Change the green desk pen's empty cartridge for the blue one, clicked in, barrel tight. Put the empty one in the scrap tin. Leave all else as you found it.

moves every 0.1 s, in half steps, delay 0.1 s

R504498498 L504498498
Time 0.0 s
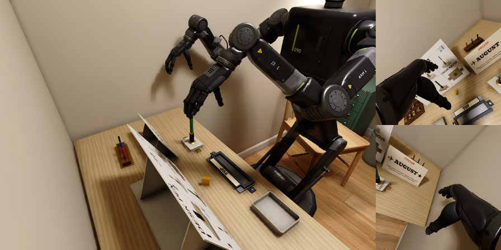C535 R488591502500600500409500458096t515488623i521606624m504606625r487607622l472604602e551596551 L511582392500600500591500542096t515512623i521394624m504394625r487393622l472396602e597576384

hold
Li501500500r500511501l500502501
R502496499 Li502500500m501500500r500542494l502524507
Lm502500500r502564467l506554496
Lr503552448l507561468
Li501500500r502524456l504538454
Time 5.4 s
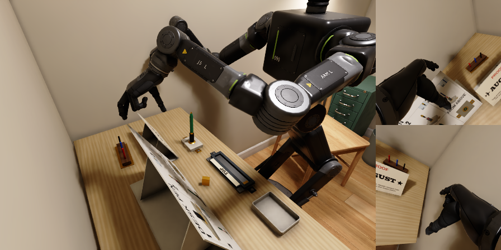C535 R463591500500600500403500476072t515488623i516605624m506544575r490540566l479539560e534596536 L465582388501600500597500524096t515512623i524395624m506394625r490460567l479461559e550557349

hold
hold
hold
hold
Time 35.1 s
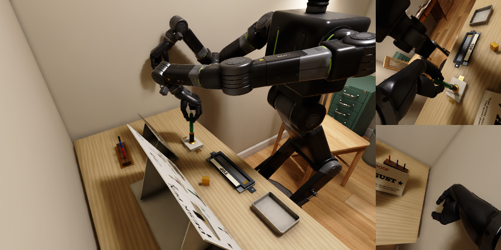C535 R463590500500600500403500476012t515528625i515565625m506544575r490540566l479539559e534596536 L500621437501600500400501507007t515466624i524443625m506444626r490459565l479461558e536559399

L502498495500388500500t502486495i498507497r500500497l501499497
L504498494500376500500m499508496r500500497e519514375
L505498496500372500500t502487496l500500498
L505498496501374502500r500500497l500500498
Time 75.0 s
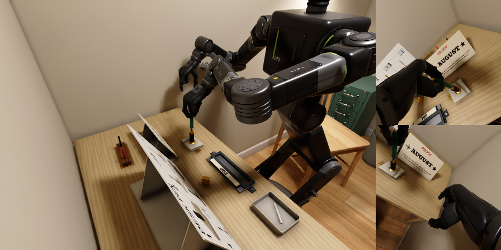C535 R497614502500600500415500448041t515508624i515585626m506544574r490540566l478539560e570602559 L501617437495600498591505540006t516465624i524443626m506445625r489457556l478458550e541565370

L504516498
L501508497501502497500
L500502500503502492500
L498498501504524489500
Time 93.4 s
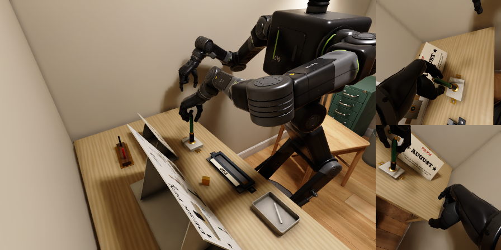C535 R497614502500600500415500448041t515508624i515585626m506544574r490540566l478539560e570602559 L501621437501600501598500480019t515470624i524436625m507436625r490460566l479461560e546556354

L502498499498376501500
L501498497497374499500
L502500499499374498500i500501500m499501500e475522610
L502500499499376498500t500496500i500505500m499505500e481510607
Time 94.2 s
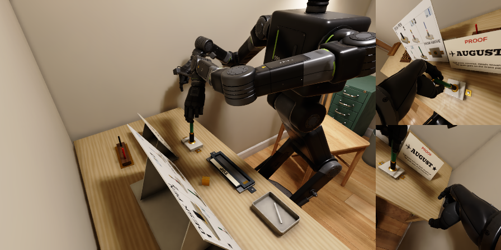C535 R497615502500600500415500448041t515508624i515585626m506544574r490540566l478539560e570602559 L500621437499600500524500597010t515467624i524442626m506441626r490460566l479461560e536563390

L504498498500498500500t500501500i500506500m500499500
Lt500497499i499503499m500503498
Lt501491497i498504498m500506498r500500497l500500498
L502498499502514499500
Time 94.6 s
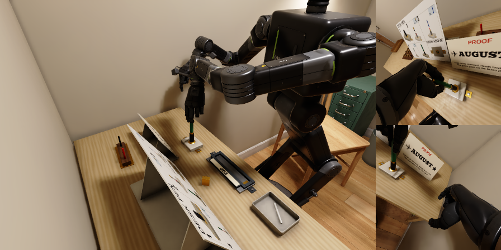C535 R497614502500600500415500448041t515508624i515585626m506544574r490540566l478539560e570602559 L500621437499600500521500598008t515467624i524445626m506442625r490460566l479461560e536563391

L504498498502556499500t501490497i499504498r500500497l501500497
L504498498500598500500t501489496i499506497m499506497r500500497l501499497
L504498498500620500500t501487496i499507497m499507497r500500497
L504498498500624500500t501485495i498508497m499508496r500500497l500500498
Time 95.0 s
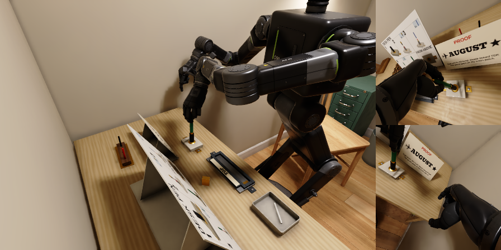C535 R497614502500600500415500448041t515508624i515585626m506544574r490540566l478539560e570602559 L501621437500600500560500580006t516465624i524444625m506443625r490460562l479460556e536560385

L504498498500624500500t501483494i498509497m500508496r500500497l500500498
L504496498500624500500t501482494m500509496l500500498
L503496496500624500500t500483494r500499497l500499498
L503498496503622501500l500499498e538466413
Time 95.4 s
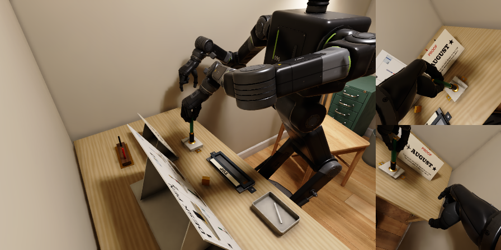C535 R497614502500600500415500448041t515508624i515585626m506544574r490540566l478539560e570602559 L501621437501600499600499509005t516464624i524444625m506443625r491460559l479460553e540554366

L503498496503616501500i498510496r499499498
L503498496502606499500
L503498496502590499500r499499499l500499499e508446485
L501498497502570499500
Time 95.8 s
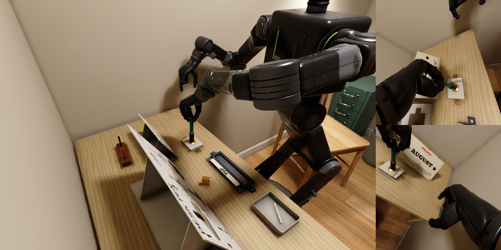C535 R497614502500600500415500448041t515508624i515585626m506544574r490540566l478539560e570601559 L501621437500600499579499438005t516464624i524444625m506442625r490459557l479459552e545546353

L501498497502560499500
L501498497502554499500r500498499
L499498498502556499500e503538492
L499498498500560500500e506584486
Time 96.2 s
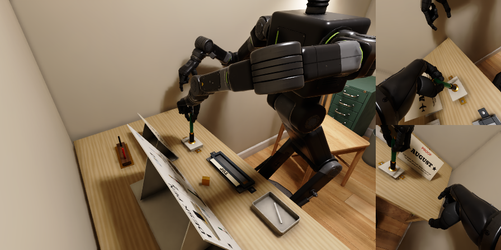C535 R497614502500600500415500448041t515508624i515585626m506544574r490540566l478539560e570602559 L501621437500600500548500412005t516464624i524445625m506443625r490457556l478458551e545538354

L501498497500566500500e506602495
L501498497500570500500e503600512
L501498497500586500500e491586540
L501498497500604500500
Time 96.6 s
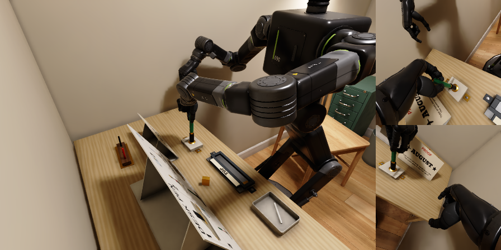C535 R497614502500600500415500448041t515508624i515585626m506544574r490540566l478539560e570602559 L501621437501600500506500400005t516464624i524445625m506443625r490457555l478458551e546556353

L501498497500620500500
L501498497500626500500
L502498499500626500500t499484494m500510495e458486629
L502498499498624501500t499485495i498508497m500509496
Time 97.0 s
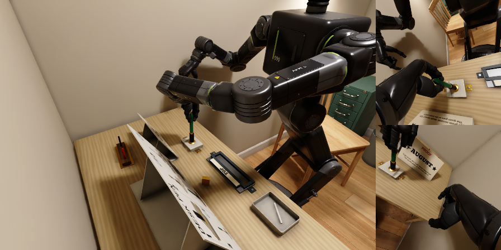C535 R497614502500600500415500448041t515508624i515585626m506544574r490540566l478539560e570602559 L501621437501600501433501425005t516464624i524445625m506443625r490457555l478458551e540564369

L502496499498592501500t500493498i499503499m500504498
L502496499498548501500t501500500i500499500m499500500
Lt500500499m499498500
Lt500501499i500498500m500497500
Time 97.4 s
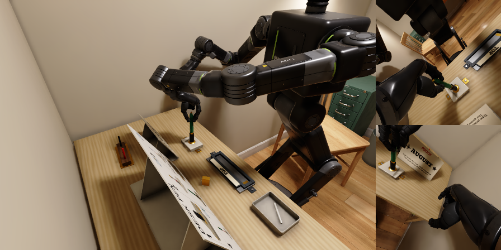C535 R497615502500600500415500448041t515508624i515585626m506544574r490540566l478539560e570602559 L501621437501600501405501468008t516466624i524444625m506443625r490457555l478458551e536561388

L503498496496466502500t499501500i500498500m500497500
L501498497496422502500t500503500i500496500m500496500e514508420
L502498495498386501500t500503500i500496500
L502498495501376502500t500502500i500496500m500497500r500501501l500500501e537508371
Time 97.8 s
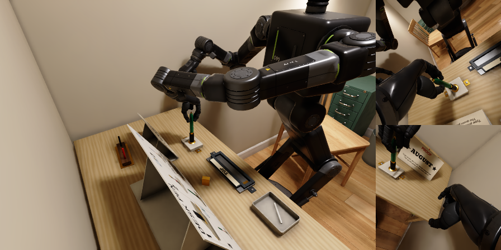C535 R497614502500600500415500448041t515508624i515585626m506544574r490540566l478539560e570602559 L500621437500600499420499440014t516468624i524441625m506439625r490457555l478458551e537562382

L505498496503376501500i500497500r500502504l501502503
L504496498503380501500m501499500r500503505l501502505e544488394
L504498500503390501500r500501506l500501503e535468416
L503496501501404502500i499499500l500500502
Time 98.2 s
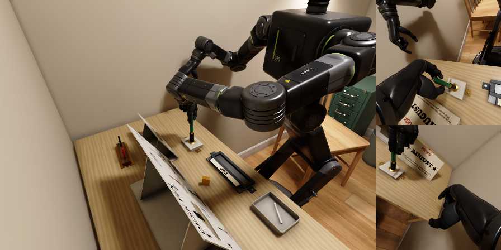C535 R497614502500600500415500448041t515508624i515585626m506544574r490540566l478539560e570602559 L501621436501600499488499401018t516470624i524437625m506436625r490460560l479460555e544563359

L503498501501418502500r500500502l500500502
L502496499503424501500t499500500r500500502e507442477
L504498498503430501500r500500502l500500502
L505498497503432501500r500500502l500500502
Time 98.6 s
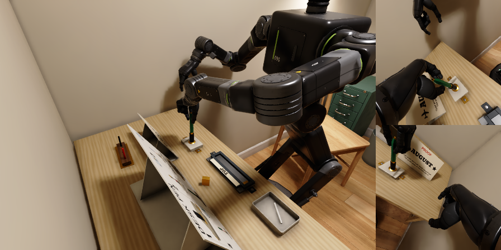C535 R497615502500600500415500448041t515508624i515585626m506544574r490540566l478539560e570602559 L501621437500600499542499409019t515470624i523436625m507436625r490459563l478460557e547553350

L506498499500432500500r500500502
L502498499500424500500
L500498500500412500500
L500498500501402502500l501501501e483540535
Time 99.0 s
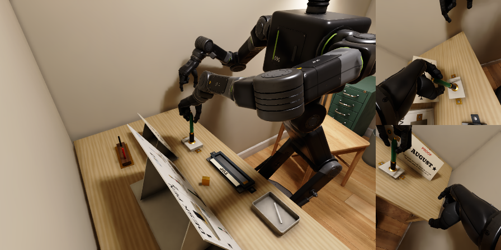C535 R497614502500600500415500448041t515508624i515585626m506544574r490540566l478539560e570602559 L501621437501600499579499439019t515470624i523436625m507436625r490459566l478460559e547551350

L501496502501390502500
L498496501501380502500e464538582
L501498502500374500500
L500500500498374501500e467540607
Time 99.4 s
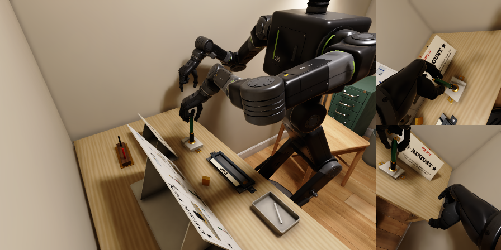C535 R497614502500600500415500448041t515508624i515585626m506544574r490540566l478539560e570602559 L501621437500600501600500508019t515470624i523436625m507436625r490459566l479461560e543559359

L502500499497374499500e473534613
L502500499499374498500t500498500i500503500m500503500e475508612
L504500498499374498500t500496500i500505500m500505500e480500605
L504496498499386498500m500505500e484482590
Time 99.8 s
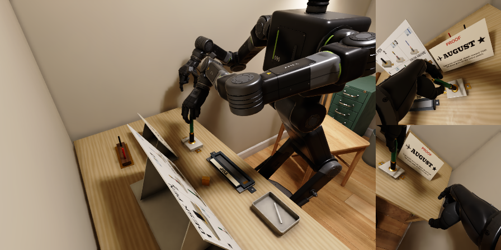C535 R497614502500600500415500448041t515508624i515585626m506544574r490540566l478539560e570602559 L501621437499600501560499580017t515469624i523438625m507438625r490459566l479461560e538565379

L504496498499426498500t500496500i500505500m500505500
Lt500496500i500505500m500505500
L504500498499494498500t500501500i500505500m500501500
Lt501496499i500502499m500503499
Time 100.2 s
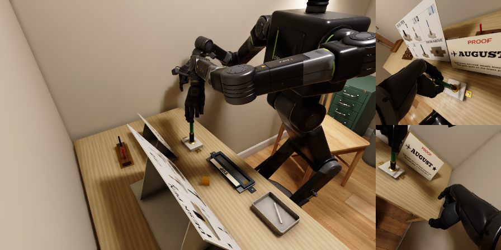C535 R497614502500600500415500448041t515508624i515585626m506544574r490540566l478539560e570602559 L501621437499600500522500598009t515467625i524443626m507442626r490459566l479461560e536563390

Lt502488496i499504498m499505497r500500498l500500498
Lt502484495i499506497m499507496r500500497
L502498499500530500500t501486496l501500497e497486486
L501498497500574500500i498507497m500507497r500500497l501499497
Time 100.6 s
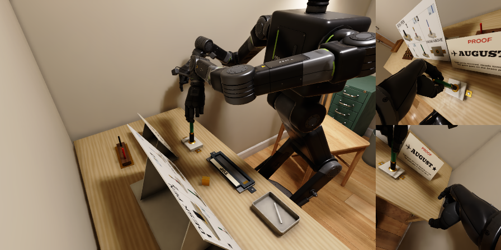C535 R497614502500600500415500448041t515508624i515585626m506544574r490540566l478539560e570602559 L501621437500600500522500597006t515465624i524443625m506443625r490459564l479461558e536563391

L503498496501608502500r500500497
L503498496500622500500i498507498l500500498
L503498496500624500500t501485495i499508498r500500497l500500498e518472400
L501498497500624500500t501483494i498509497m499508497l500500498
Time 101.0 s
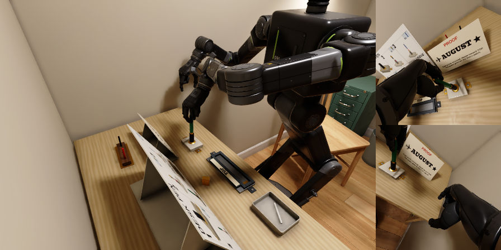C535 R497614502500600500415500448041t515508624i515585626m506544574r490540566l478539560e570602559 L501621437500600500580500559006t515465624i524443625m506444625r490460561l479460555e536557379

L502498499502624499500t501481493i498511496m499509496r500499497l500499498
L504498498502624499500l500499498e537464407
L503498496502618499500m500508496r500499498
L503498496502614499500t501482493l500499499e529454441
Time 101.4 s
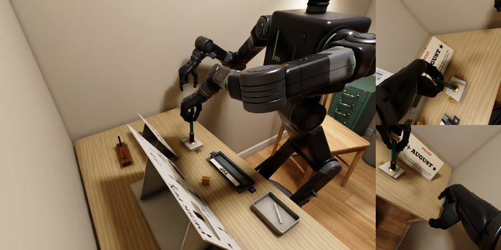C535 R497614502500600500415500448041t515508624i515585626m506544574r490540566l478539560e570602559 L501621437501600499598499481005t515464624i524443626m506444625r490459558l479459552e542552360

L504500498502602499500
L502498499503582501500r499499499l500499499e505448491
L502498499502564499500
L502498499502556499500
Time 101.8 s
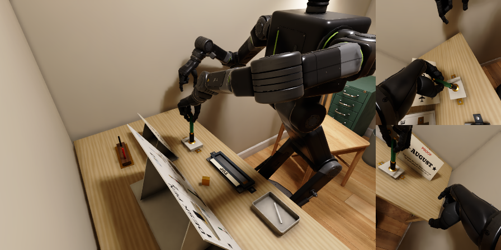C535 R497615502500600500415500448041t515508624i515585626m506544574r490540566l478539560e570602559 L501621437500600499567500426005t515464624i524443626m506444625r490458556l478458551e546542352

L502498499502554499500e501508497
L502498499500558500500e504560489
L502498499500564500500e507592488
L504498498500568500500t497483493i497512495m500506497r500499500e504600503
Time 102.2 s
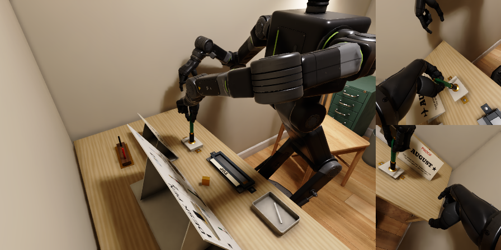C535 R497614502500600500415500448041t515508624i515585626m506544574r490540566l478539560e570602559 L500621437500600499536499407004t518463624i525443626m506446625r490458556l478458551e546543352

L504498498502574499500e498598523
L504498498500594500500
L504498498500612500500t494484494i497513495
L504498500500624500500
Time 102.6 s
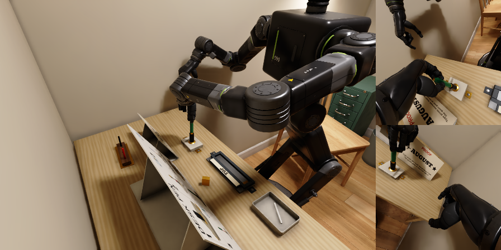C535 R497614502500600500415500448041t515508624i515585626m506544574r490540566l478539560e570602559 L500621437500600500482500402003t520462623i525441626m505447624r490457556l478458551e546561356

L504498500499626498500t492485494i496515494m501503498
L506496499497626499500
L505496497498616501500t496484494m501498501e472478625
L505494496498576501500t499484494m501495503
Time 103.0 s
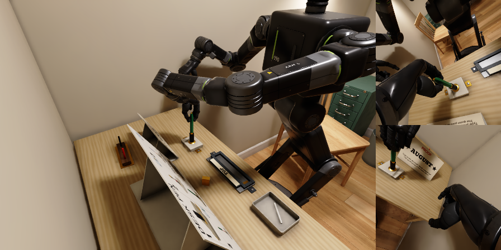C535 R497615502500600500415500448041t515508624i515585626m506544574r490540566l478539560e570602559 L500622437500600501415501447001t512463623i523441626m506452622r490457556l478458551e538563378

L504494494496532502500t503489496i499511496m500496502
L502496490t504499500i500502500m500501500
Lt505504502i500497501m499503498
Lt505504501i500496500m500502498
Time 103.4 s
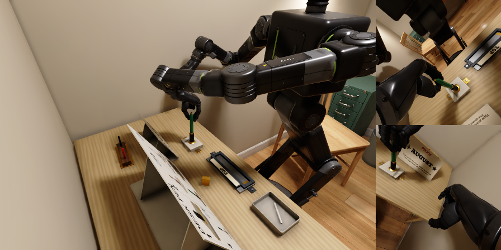C535 R497614502500600500415500448041t515508624i515585626m506544574r490540566l478539560e570602559 L501621438501600501405501468001t507461622i523443626m506449624r490457556l478458551e536561388

L500498491496500502500t505503501i500496500m500500498
Lt505503500i500496500m500499499
Lt504506500i500494500m500492500r500501502l500501501
Lt505511500i500492499m500483501l500502504
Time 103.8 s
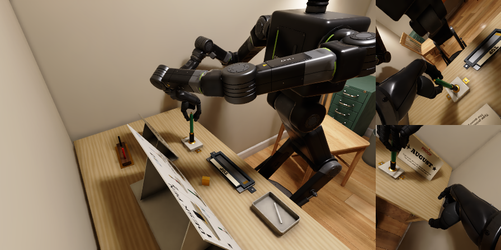C535 R497614502500600500415500448041t515508624i515585626m506544574r490540566l478539560e570602559 L501621438501600501405501469009t511467623i523438626m506447623r490457556l478458551e536561388

Lt505512501i500494500m500481502r500502506l501503504
Lt502505501m500488502r500501504l501501505
L500498500m500497501
Lt499497500i501500500m500502501r500500502l500500503
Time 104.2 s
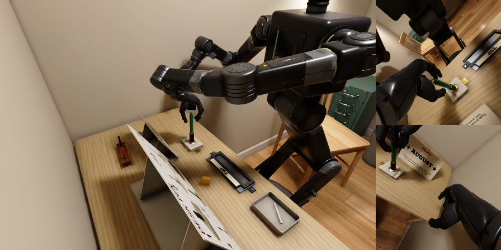C535 R497614502500600500415500448041t515508624i515585626m506544574r490540566l478539560e570602559 L501621437500600500405500468033t515478624i523431626m506429625r490459562l478461556e536561388

Lr500500502
Lt500499500r500500502l500500502
Lr500500502
Lr500500502l501500501
L504480498500492500500t500506500i500494500m500494500
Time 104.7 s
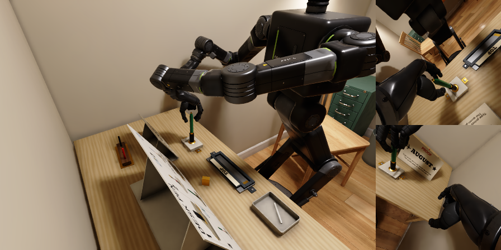C535 R497614502500600500415500448041t515508624i515585626m506544574r490540566l478539560e570602559 L500621437500600500405500468029t515475624i524431626m506431625r490459564l478461559e536560388

L502452499500482500500t500512500i500489500m500488500r500501501
L501422497500472500500t500516500i500484500m500484500
L503406496500466500500t500517500i500484500m500484500
L505400487500462500500e502452445
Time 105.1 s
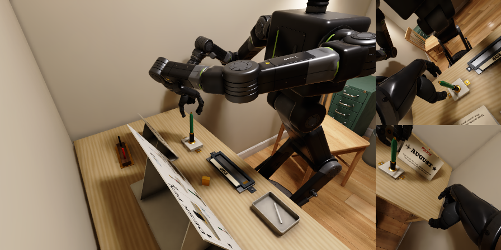C535 R497614502500600500415500448041t515508624i515585626m506544574r490540566l478539560e570602559 L500611437500600499410500456056t515488625i524418626m506417625r490460566l479461559e536558384

L505402473500462500500e511452435
L505414451502462499500e520460422
L508430429502460499500e526474412
L509446413502460499500e536480405
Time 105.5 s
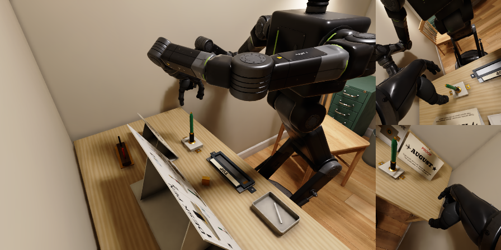C535 R497614502500600500415500448041t515508624i515585626m506544574r490540566l478539560e570602559 L501594431500600500424500435072t515497624i524410626m506410625r490460566l479461559e538549371

L510456406500462500500e543482406
L509460404500462500500e549480409
L511462404500462500500
L510460406500462500500
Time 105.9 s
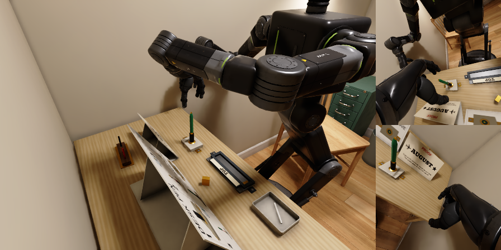C535 R497615502500600500415500448041t515508624i515585626m506544574r490540566l478539560e570602559 L502585413500600500444500417073t515497624i524410626m506410625r490460566l479461559e546545353

L510462411500464500500
L508466416500466500500
L509470427500470500500e545484451
L506478448500480500500
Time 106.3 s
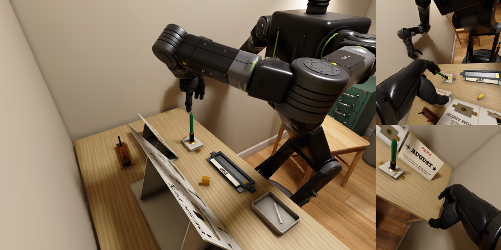C535 R497614502500600500415500448041t515508624i515585626m506544574r490540566l478539560e570602559 L503579396500600500465500406073t515497624i524410626m506410625r490460566l479461559e556543339

hold
L502496495500498500500
hold
hold
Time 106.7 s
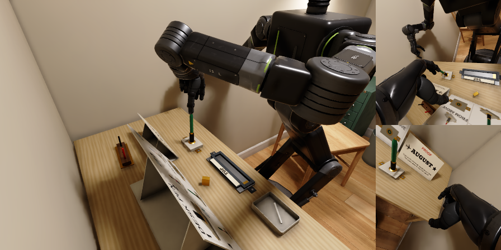C535 R497614502500600500415500448041t515508624i515585626m506544574r490540566l478539560e570602559 L504577391500600500472500404073t515497624i524410626m506410625r490460566l479461559e560541335

hold
hold
hold
hold
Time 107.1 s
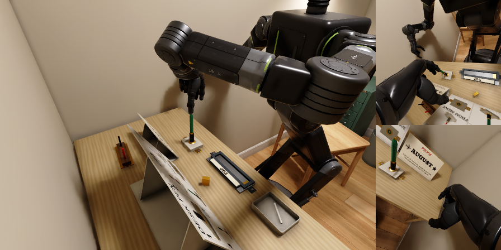C535 R497614502500600500415500448041t515508624i515585626m506544574r490540566l478539560e570602559 L504577391500600500472500404073t515497624i524410626m506410625r490460566l479461559e560541335

hold
hold
hold
hold
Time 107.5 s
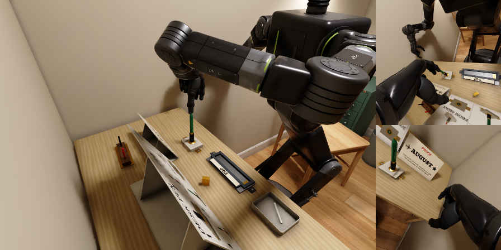C535 R497614502500600500415500448041t515508624i515585626m506544574r490540566l478539560e570602559 L504577391500600500472500404073t515497624i524410626m506410625r490460566l479461559e560541335

done
